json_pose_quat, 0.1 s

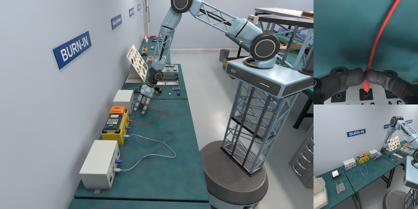R 638 -446 27, 46 -11 -88, 42 90 11, 0, tips 0 -14 158, 30 110 169, 0 9 161, -30 111 168. Base. Camera 990 620 756, -35 -76 -55, -90 43 -2
{"arm": {"position": [0.638, -0.446, 0.027], "rotation": [0.243, 0.225, 0.944, 0.000], "gripper": 0.000, "thumb": [0.000, -0.014, 0.158], "index": [0.030, 0.110, 0.169], "middle": [0.000, 0.009, 0.161], "ring": [-0.030, 0.111, 0.168]}, "base": [0.000, 0.000, 0.000]}

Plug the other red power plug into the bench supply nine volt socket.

{"arm": {"position": [0.642, -0.449, 0.027], "rotation": [0.244, 0.225, 0.943, 0.000], "thumb": [0.000, -0.011, 0.157], "middle": [0.000, 0.005, 0.158], "ring": [-0.030, 0.115, 0.165]}}
